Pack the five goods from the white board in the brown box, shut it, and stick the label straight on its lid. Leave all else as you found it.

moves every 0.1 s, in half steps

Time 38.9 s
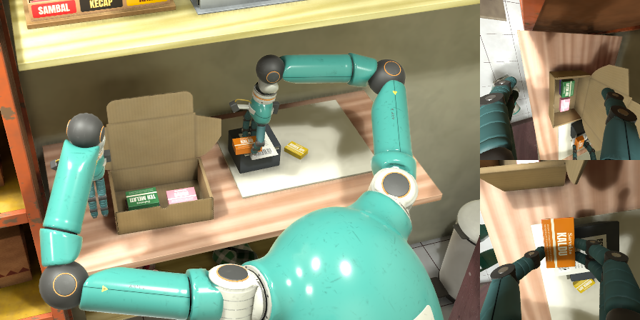C542 R521802603485599497479499598040t500471645i512528647m488528646e604753613 L430775537491593536477462590126t500575645i512426647m488426647e428767458

R432500399499496499500e421476491
R405500420e394484486
R386502444499496501500e379494479
R377500461e383500472
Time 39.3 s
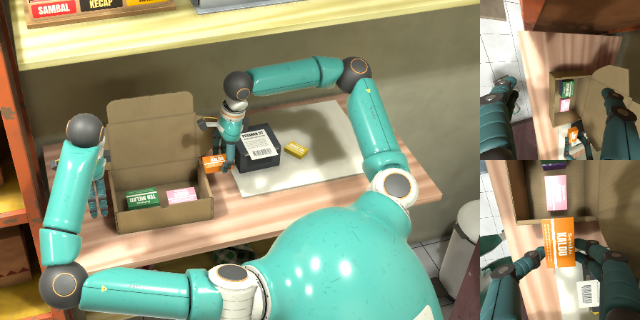C542 R499802587485599497477500597040t500471645i512528647m488528646e582749609 L429775537491593536477463590126t500575645i512426647m488426647e428767458

R383506472499498501500e383506463
R393516476500498500500e397514461
R425540484e431524475
R459566493500498503500e465534495
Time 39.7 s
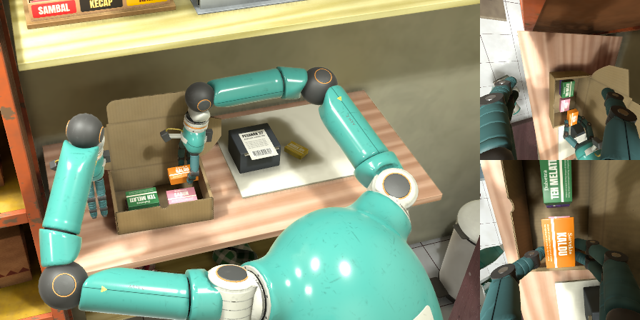C542 R479808582486599496476500597040t500471645i512528647m488528646e560752602 L429775537491593536477462590126t500575645i512426647m488426647e428767458

R486572500e484536507
R497562503e496530510
R500544500e499520507
R501530499e499512504
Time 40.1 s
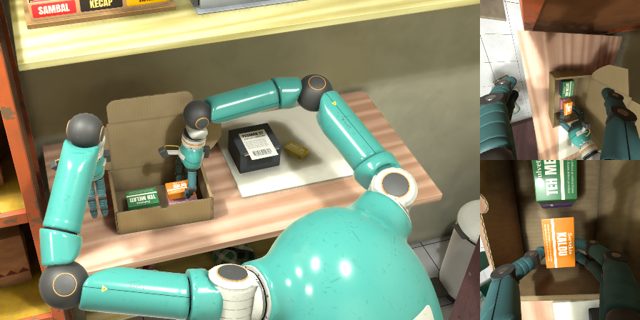C542 R478820582485599496475500597040t500471645i512528647m488528646e558758603 L429775537491593536477462590126t500575645i512426647m488426647e428767458

R501516501
hold
R500500500
hold
Rt500507499i500494499m500495499
R500498500t500502500i500498500m500498500
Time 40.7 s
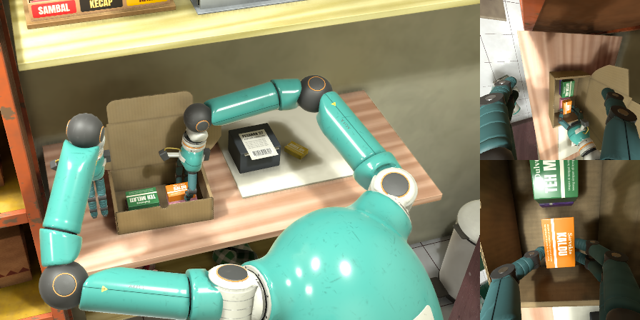C542 R478822582485599496475500597040t500471645i512528647m488528646e558759603 L429775537491593536477462590126t500575645i512426647m488426647e428767458

R500496500t500499500i500501500m500501500
R500494500t500498500i500502500m500502500
R500492500t500497500i500503500m500503500
R500480500t500496500i500504500m500504500
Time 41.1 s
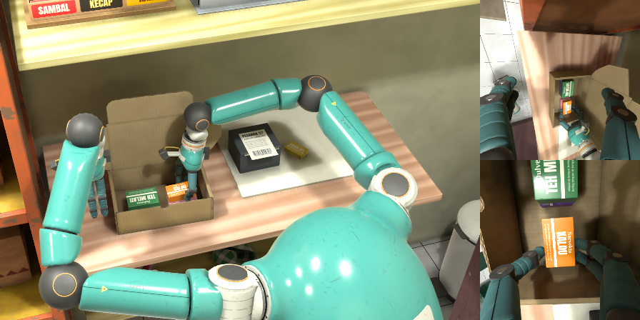C542 R478821582485599496475500597045t500469646i512530647m488530647e558759603 L429775537491593536477462590126t500575645i512426647m488426647e428767458

R501462501t500489500i500512500m500512500
R507434501500498500500t500482500i500519500m500519500
R516416502500492500500t500476500i500525500m500525500
R545434503501480499500t500478500i500525500m500524500e540470509
